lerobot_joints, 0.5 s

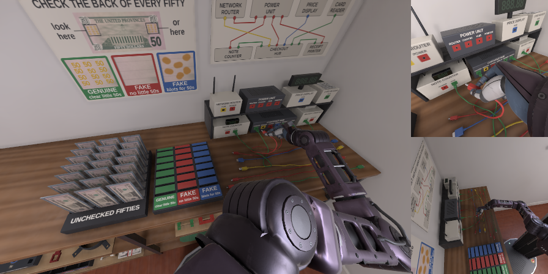R joints -57 26 78 108 68 -48 56, 154 -608 183, 72 8 -68, 7 -100 -5, 0, tips 17 31 104, 13 50 105, 6 38 53, -8 36 47, -18 35 43. Torso joints 699. Base. Head -52 45. Camera 98 -67 623, 44 -56 -71, -79 -61 0
{"j1.pos": -56.7, "j2.pos": 25.9, "j3.pos": 78.1, "j4.pos": 108.2, "j5.pos": 68.1, "j6.pos": -47.7, "j7.pos": 56.2, "grip.pos": 1, "thumb_x.pos": 16.8, "thumb_y.pos": 30.8, "thumb_z.pos": 104.2, "index_x.pos": 13.1, "index_y.pos": 50.0, "index_z.pos": 105.3, "middle_x.pos": 5.5, "middle_y.pos": 37.7, "middle_z.pos": 52.6, "ring_x.pos": -8.3, "ring_y.pos": 35.7, "ring_z.pos": 47.2, "little_x.pos": -18.3, "little_y.pos": 34.7, "little_z.pos": 42.8, "t1.pos": 699.2, "forward.pos": 0.0, "left.pos": 0.0, "turn_left.pos": 0.0, "pan.pos": -52.0, "tilt.pos": 44.9}

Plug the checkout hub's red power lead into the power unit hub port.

{"j1.pos": -47.2, "j2.pos": 35.6, "j3.pos": 82.0, "j4.pos": 101.7, "j5.pos": 42.6, "j6.pos": -62.8, "j7.pos": 77.3, "grip.pos": 0, "thumb_x.pos": 15.6, "thumb_y.pos": 52.1, "thumb_z.pos": 95.1, "index_x.pos": 17.4, "index_y.pos": 28.9, "index_z.pos": 95.3, "middle_x.pos": 5.5, "middle_y.pos": 37.7, "middle_z.pos": 52.6, "ring_x.pos": -8.4, "ring_y.pos": 35.2, "ring_z.pos": 47.6, "little_x.pos": -18.0, "little_y.pos": 34.7, "little_z.pos": 42.7, "t1.pos": 698.4, "forward.pos": 0.1, "left.pos": 0.1, "turn_left.pos": 0.0, "pan.pos": -51.9, "tilt.pos": 44.9}
